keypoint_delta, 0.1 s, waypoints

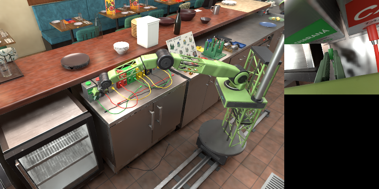R -394 1007 1228, -46 88 12, 73 29 62, 12. Base. Camera 1913, -1 61 79, 100 1 0

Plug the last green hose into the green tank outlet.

R494500508508503507492496493 B500500500
